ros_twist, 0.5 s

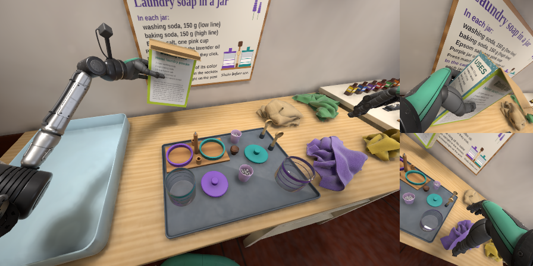R 397 -391 282, 0 1 -100, 97 25 0, 96, tips 15 -12 123, 21 106 124, 4 106 125, -13 107 122, -28 104 102. L 692 187 285, 28 -86 -42, -95 -31 1, 49, tips 15 -14 124, 20 -77 125, 3 -77 125, -13 -77 121, -28 -77 109. Base. Head 3 37. Camera 143 5 497, 71 4 -70, 5 -100 -1

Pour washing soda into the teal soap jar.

right_twist: {linear: {x: 0.000, y: 0.001, z: 0.000}, angular: {x: 0.00, y: 0.00, z: 0.00}}
right_gripper: {position: 0.096}
right_thumb: {thumb_x: 0.000, thumb_y: 0.000, thumb_z: 0.000}
right_index: {index_x: 0.000, index_y: 0.000, index_z: 0.000}
right_middle: {middle_x: 0.000, middle_y: 0.000, middle_z: 0.000}
right_ring: {ring_x: 0.000, ring_y: 0.000, ring_z: 0.000}
right_little: {little_x: 0.000, little_y: 0.000, little_z: 0.000}
left_twist: {linear: {x: 0.001, y: 0.000, z: 0.000}, angular: {x: 0.00, y: 0.00, z: 0.00}}
left_gripper: {position: 0.034}
left_thumb: {thumb_x: 0.000, thumb_y: 0.000, thumb_z: 0.000}
left_index: {index_x: 0.000, index_y: 0.000, index_z: 0.000}
left_middle: {middle_x: 0.000, middle_y: 0.000, middle_z: 0.000}
left_ring: {ring_x: 0.000, ring_y: 0.000, ring_z: 0.000}
left_little: {little_x: 0.000, little_y: 0.000, little_z: 0.000}
cmd_vel: {linear: {x: -0.016, y: -0.016}, angular: {z: -0.034}}
head: {pan: 0.00, tilt: 0.00}
